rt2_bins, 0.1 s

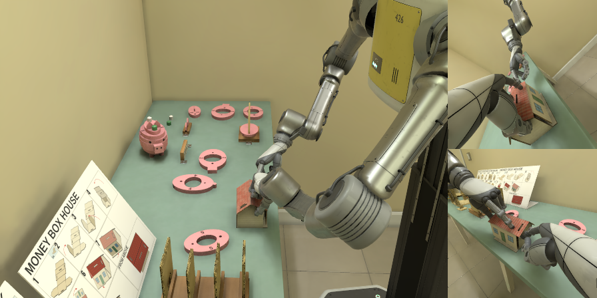R 349 -193 807, -10 55 -83, 98 19 0, 0, tips 27 86 102, 31 118 132, 5 44 71, -10 41 64. L 425 -68 833, 25 -29 -92, 14 95 -26, 43, tips 14 -22 134, 30 -119 130, 6 -43 69, -11 -40 63. Base. Camera 632 1018 1606, -9 -88 -47, -99 11 -2

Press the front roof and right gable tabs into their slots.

0 128 128 128 128 128 128 255 128 128 128 128 128 128 128 128 128 128 128 128 129 128 128 128 128 128 185 128 128 128 128 128 128 128 128 128 128 128 128 128 128 128
